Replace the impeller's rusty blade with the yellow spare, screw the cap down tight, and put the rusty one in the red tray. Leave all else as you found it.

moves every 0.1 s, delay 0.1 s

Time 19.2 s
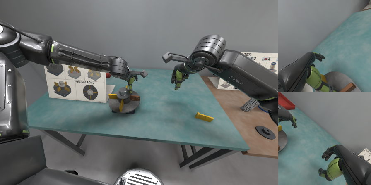C543 R546577346500600500510500600034t515522624i523572626m507571625r490540566l478539560e606556287 L489596368502599511477511403096t523513621i524394624m506394625r490460566l479461559e417521310 E512543

L457500511t495498501
L455501490t491503499
L466501470
L484502456t498514497e472506482
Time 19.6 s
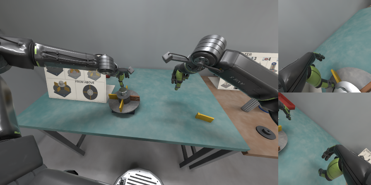C543 R546576346500600500510500600034t515522624i523572626m507571625r490540566l478539560e607556286 L474596370503599512478512403087t516496625i524394624m506394625r490460566l479461559e407523305 E512543

L508499456t506514497
L530499468t509509498
L533497478498500501500t506492503i500509501m500511500
L515493480495500501500
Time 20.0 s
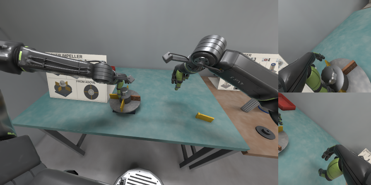C542 R547576346500600500510500600034t515522624i523572626m507571625r490540566l478539560e608556287 L479596356503599512477512403096t513513621i524395624m506394625r490460566l479461559e404523302 E512543

L497489482493500501500t501483503i500515501m500512500
L490489490492500502500t500490500i500506500m500511500
L492492496494500502500t500493499i500513500m500512500
L497496499497500501500t500492499i500512500m500512500
